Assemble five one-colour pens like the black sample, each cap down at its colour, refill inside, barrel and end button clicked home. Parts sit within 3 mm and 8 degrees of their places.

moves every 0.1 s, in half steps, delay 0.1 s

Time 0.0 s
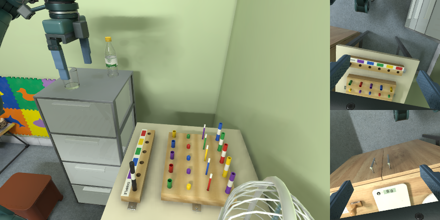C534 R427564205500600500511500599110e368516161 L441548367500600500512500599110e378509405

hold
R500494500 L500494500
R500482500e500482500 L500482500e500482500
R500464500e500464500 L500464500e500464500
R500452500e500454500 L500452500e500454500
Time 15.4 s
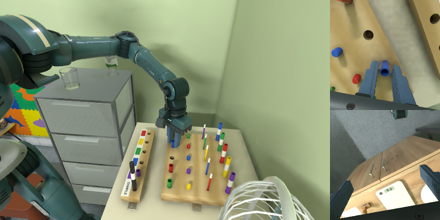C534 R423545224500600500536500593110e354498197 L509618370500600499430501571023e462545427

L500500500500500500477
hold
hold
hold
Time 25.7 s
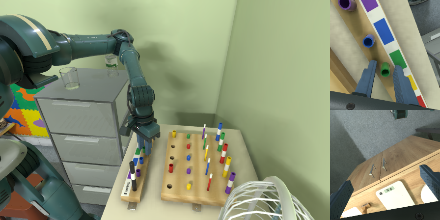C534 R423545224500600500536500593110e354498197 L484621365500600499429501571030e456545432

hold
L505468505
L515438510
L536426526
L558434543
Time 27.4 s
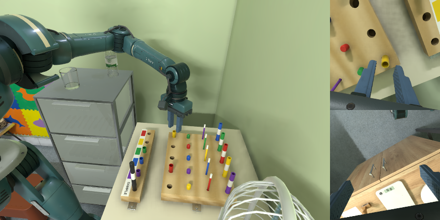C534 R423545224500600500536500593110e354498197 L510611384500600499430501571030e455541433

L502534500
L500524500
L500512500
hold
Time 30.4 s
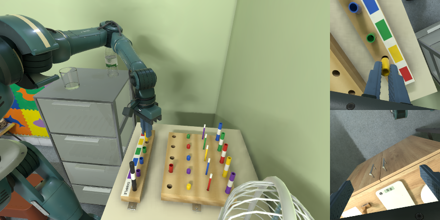C534 R423545224500600500536500593110e354498197 L485613377500600499430501571013e445538439

L502512502
L502516500
L500518500
L498524500
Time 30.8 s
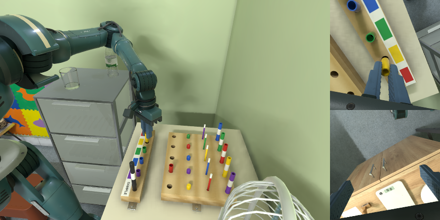C534 R423545224500600500536500593110e354498197 L485616377500600499430501571013e446539439

L500526500
L500522500
L500514500
hold
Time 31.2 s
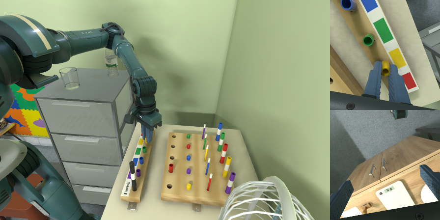C534 R423545224500600500536500593110e354498197 L485621377500600499430501571013e447540438

L500502500
hold
hold
L500500500502498500517
hold
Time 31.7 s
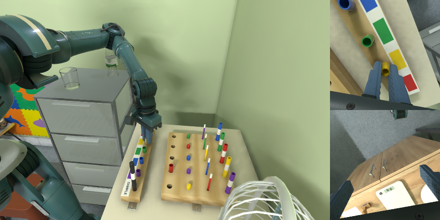C534 R423545224500600500536500593110e354498197 L485621377500600499430501571013e447540438

L500500498500500500500
hold
L500500500
hold
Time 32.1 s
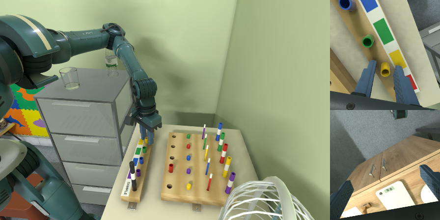C534 R423545224500600500536500593110e354498197 L485621377500600499430501571030e448540438

hold
L502470498
L505442491
L519432471
L535440447
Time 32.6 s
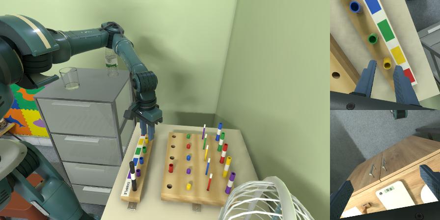C534 R423545224500600500536500593110e354498197 L486612375500600499429501571030e448539438

L548458426
L554478415e584516438
L556488410e586512426
L558492410
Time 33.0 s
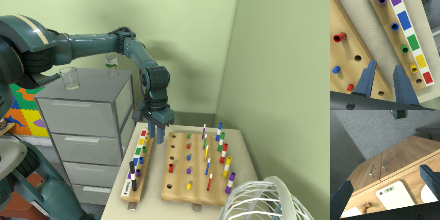C534 R423545224500600499536500593110e354498197 L497605357500600499430501571030e465543425

L553502417
L545514430
L527528456
L511534481
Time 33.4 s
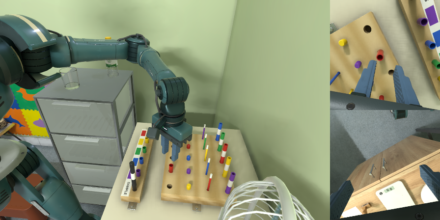C534 R423545224500600499536500593110e354498197 L506608343499600499429500571030e476546412

L503522496
L500508500
hold
hold
L500518502
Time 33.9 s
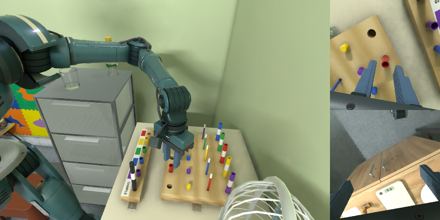C534 R423545224500600500536500593110e354498197 L507611342500600499429501571030e476547411

L500534502500500500493
L500536500
L500524500
L502512500
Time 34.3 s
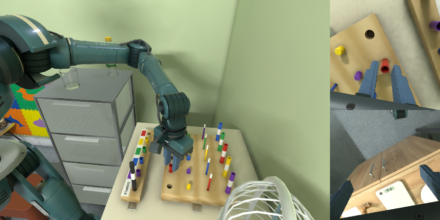C534 R423545224500600500536500593110e354498197 L507617342500600499429500571023e476549411

hold
L500500500
L500500500500500500477
hold
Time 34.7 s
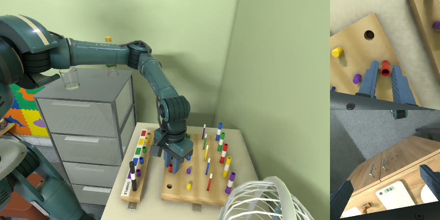C534 R423545224500600500536500593110e354498197 L507618343500600499429501571023e476550410

hold
hold
hold
hold
L498474502
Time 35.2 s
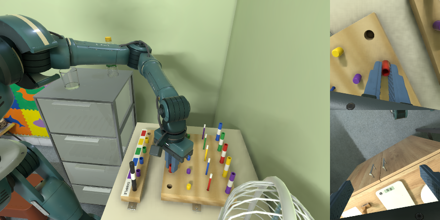C534 R423545224500600500536500593110e354498197 L507618343500600499429501571013e476550410

L495452507
L485448532
L473464559
L465476582
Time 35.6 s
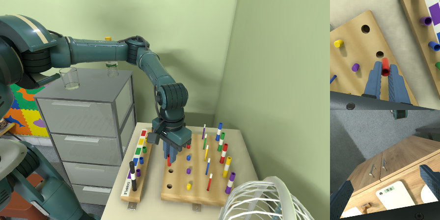C534 R423545224500600500536500593110e354498197 L504608349500600499429501571013e472546417

L457488593
L455494596
L457496595
L457498595
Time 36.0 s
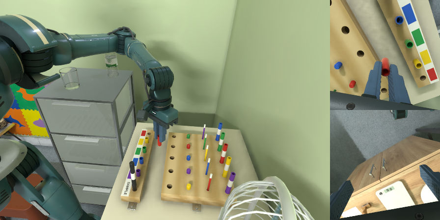C534 R423545224500600500536500593110e354498197 L495606369500600499429501571013e456541433

L457502595
L460512587
L467522572500500500500
L479530543
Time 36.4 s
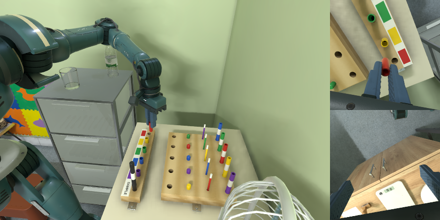C534 R423545224500600500536500593110e354498197 L487609387501600499429501571013e438535442

L491534519
L499524504
hold
hold
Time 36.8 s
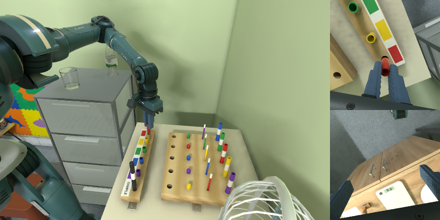C534 R423545224500600500536500593110e354498197 L486613389500600499430501571013e437535443

hold
L502504500
L502510502
L502516502
L500520502
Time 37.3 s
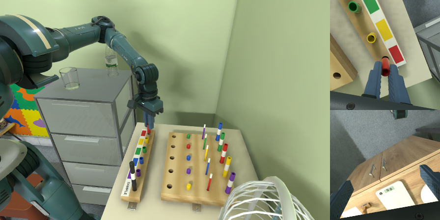C534 R423545224500600500536500593110e354498197 L486615390501600499430501571013e438535442

L500524500
L500524500
L500520500
L500514500
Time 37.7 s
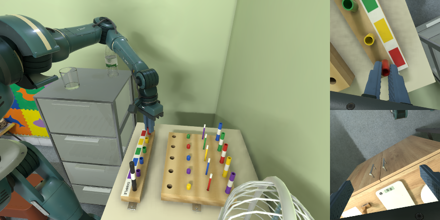C534 R423545224500600500536500593110e354498197 L486619390500600499430501571013e439536442

L500508500
hold
hold
hold
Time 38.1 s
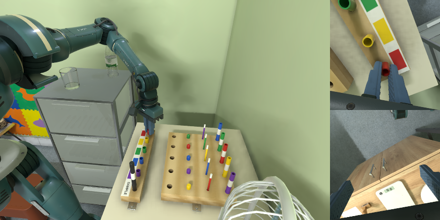C534 R423545224500600500536500593110e354498197 L486621390501600499430501571013e439536442

L500500500500500500517
hold
hold
hold
hold
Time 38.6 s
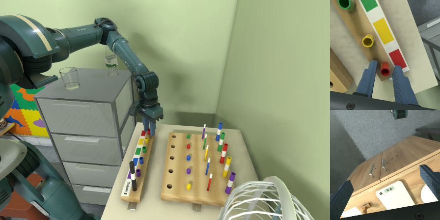C534 R423545224500600500536500593110e354498197 L486621390501600499430501571030e439536442

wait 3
L503470496
L507440491
L524426473
L546432452
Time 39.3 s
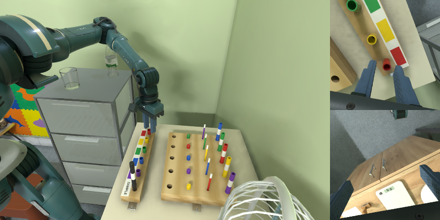C534 R423545224500600500536500593110e354498197 L487613388501600499429501571030e439535442

L563452435
L570470424e590524453
L575478421e592520441
L577478421e589512433
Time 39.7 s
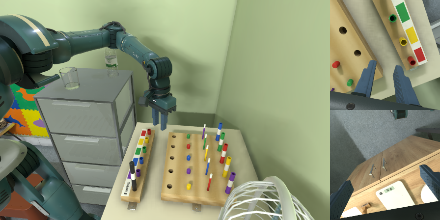C534 R423545224500600499536500593110e354498197 L501603374500600499429501571030e457540432

L575480421
L575480421
L575480421
L575480423
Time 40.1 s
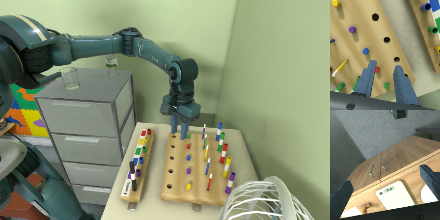C534 R423545224500600499536500593110e354498197 L515600359500600499429501571030e470542420

L575478421
L575478421
L575478421
L573482422498500500500
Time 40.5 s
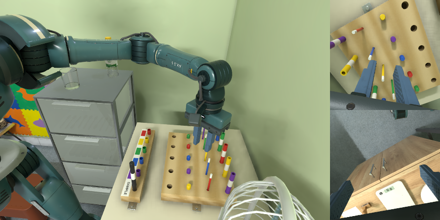C534 R423545224500600499536501593110e354498197 L532595340500600499429500571030e485542395

L568492428
L560504438
L538522461
L519532485
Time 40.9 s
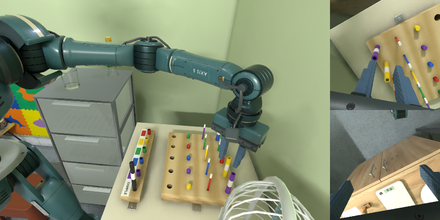C534 R423545224500600499536500593110e354498197 L545594326499600498429500571030e489541375

L506524499
L502510500
hold
hold
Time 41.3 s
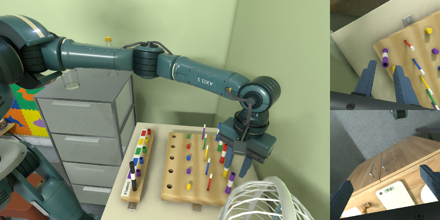C534 R423545224500600499536500593110e354498197 L547598325499600498429501571030e489542374

L502516502
L502532502
L500540502
L500538502500500500493
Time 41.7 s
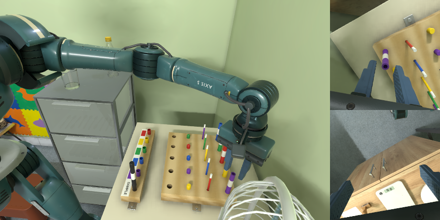C534 R423545224500600500536500593110e354498197 L547602325500600498429501571030e489545374

L500530500
L500518500
L500508500
hold
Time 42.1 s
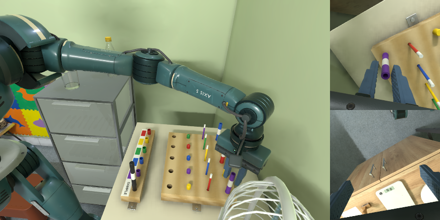C534 R423545224500600500536500593110e354498197 L547608325500600498429501571023e488547373

hold
L500500498500500500477
hold
L500500500
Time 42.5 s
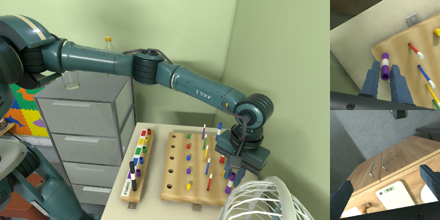C534 R423545224500600500536500593110e354498197 L547608325500600498429501571013e488547373

hold
hold
hold
L500470500
L500440500
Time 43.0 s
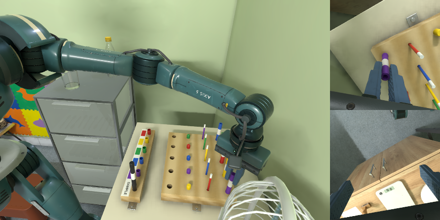C534 R423545224500600500536500593110e354498197 L547606325500600498429501571012e488546373

L500414500
L496404501
L483400505
L464410509
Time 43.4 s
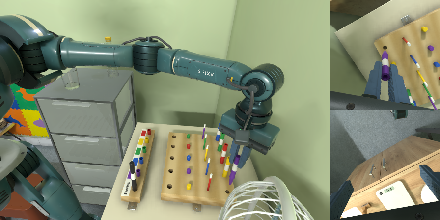C534 R423545224500600500536500593110e354498197 L546586326500600498429501571012e489537376

L439436513
L416466517
L404494522
L399512523e478508576
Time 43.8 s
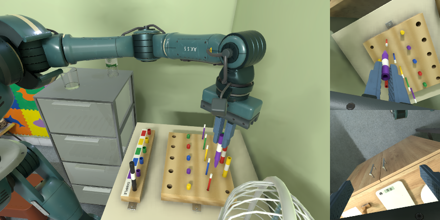C534 R423545224500600500536500593110e354498197 L530577329501600498429502571012e486535390

L397522523e477508569
L398524521
L398522521
L398522521
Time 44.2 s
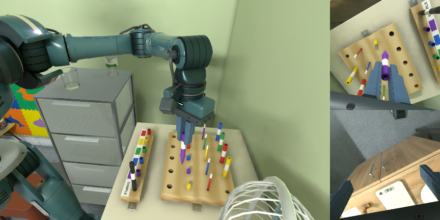C534 R423545224500600500536500593110e354498197 L511581333500600498429502571012e482536401

L398524521502500500500
L400526521
L408534518
L423540514
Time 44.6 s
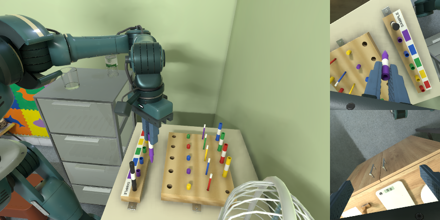C534 R423545224500600500536500593110e354498197 L488586338501600499429501571012e476539413

L452544509
L481538503
L496524501
hold
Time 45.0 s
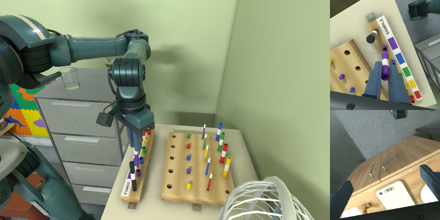C534 R423545224500600500536500593110e354498197 L481594339500600499429501571012e474542415

hold
hold
L502508498
L502518498
L502528500
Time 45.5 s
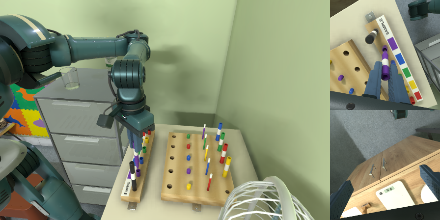C534 R423545224500600500536500593110e354498197 L481595339500600499429501571012e474543415

L502532500
L500536500
L500536500e500504500
L500540500e497508504
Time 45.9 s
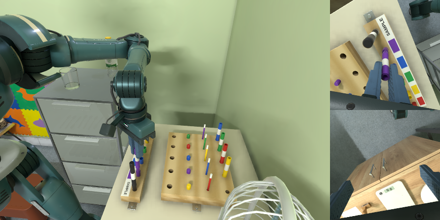C534 R423545224500600500536500593110e354498197 L481601339500600499429501571012e474545415

L500538500e498512502
L500538500
L500528500
hold
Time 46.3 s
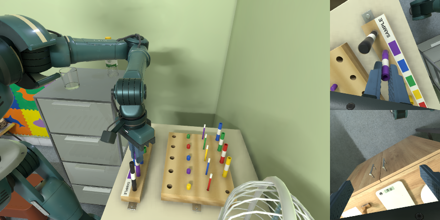C534 R422545224500600500536500593110e354498197 L481605339500600499429501571012e474546415

hold
hold
hold
hold
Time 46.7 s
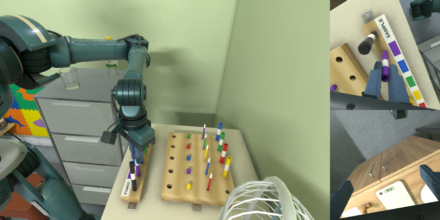C534 R422545224500600500536500593110e354498197 L481605339500600499429501571012e474546415

L500514500
L500504500498500502516
L500502500
hold
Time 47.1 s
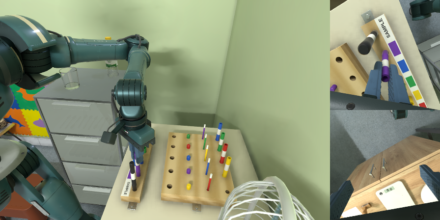C534 R423545224500600500536500593110e354498197 L481605339499600499429500571018e474546415

L500498500500500498500
hold
hold
hold
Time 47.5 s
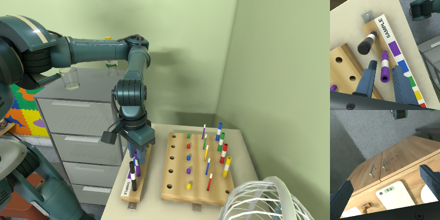C534 R423545224500600499536500593110e354498197 L481605339500600499429501571028e474546415

L500472500
L502444502
L517434511
L535444522
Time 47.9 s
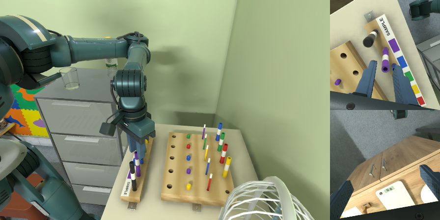C534 R423545224500600500536500593110e354498197 L482598340500600499429501571028e474544415

L561466536
L580488547
L589498552
L593500553
